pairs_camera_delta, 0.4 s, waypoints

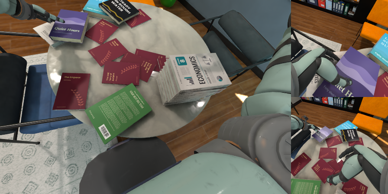R 24 -255 208, -49 73 48, -32 -66 68, 41, tips 13 3 104, 13 75 105, 5 37 63. L -373 -325 435, 57 -13 81, 79 36 -50, 41, tips 12 -3 104, 12 -76 105, 5 -37 62. Base. Head -24 49. Camera 1138, 14 -36 -92

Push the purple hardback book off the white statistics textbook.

R: position x=+0 y=+0 z=+0 grip=+1 thumb thumb_x=+0 thumb_y=+0 thumb_z=+0 index index_x=+0 index_y=+1 index_z=+0 middle middle_x=+0 middle_y=+0 middle_z=+0 | L: position x=+39 y=+3 z=+2 rotation rx=-1.0 ry=+2.5 rz=+3.3 grip=-1 thumb thumb_x=+0 thumb_y=+0 thumb_z=+0 index index_x=+1 index_y=+2 index_z=+0 middle middle_x=+0 middle_y=+0 middle_z=+0 | base forward=+0 left=+0 turn_left=+0.0 | head pan=+0.1 tilt=+0.0
